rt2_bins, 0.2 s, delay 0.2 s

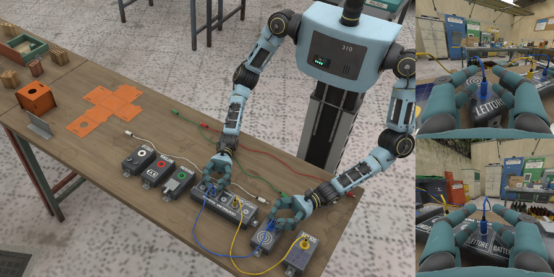R 635 -170 80, 95 32 5, 32 -95 2, 25, tips 19 -21 131, 19 20 131, -19 21 131, -19 -21 131. L 636 84 79, 90 -43 4, -44 -90 5, 23, tips 19 20 131, 19 -19 131, -19 -21 131, -19 21 131. Base. Camera 1349 308 1194, -57 -40 -72, -57 82 0

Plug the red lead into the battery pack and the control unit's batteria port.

0 113 123 145 121 135 128 200 128 128 128 128 128 128 128 128 128 128 128 128 113 135 145 134 131 125 200 128 128 128 128 128 128 128 128 128 128 128 128 128 128 128
